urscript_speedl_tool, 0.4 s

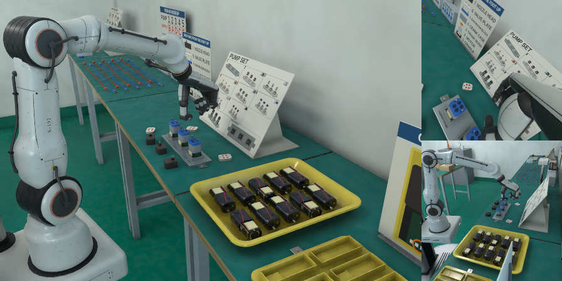R -62 487 1250, -1 100 -1, 65 1 76, 22, tips 24 36 155, 24 97 156, 9 62 105, -14 57 94, -30 56 84. Base. Camera 585, -1 42 91, 100 2 0

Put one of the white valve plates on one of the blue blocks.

speedl(in_tool([0.136, 0.149, 0.067, 0.01, -0.04, -0.70]), a=5)
rq_move(215)
set_thumb([0.000, 0.000, 0.000])
set_index([0.000, 0.000, 0.000])
set_middle([0.000, 0.000, 0.000])
set_ring([0.000, 0.000, 0.000])
set_little([0.000, 0.000, 0.000])
set_base([0.000, 0.000, 0.000])
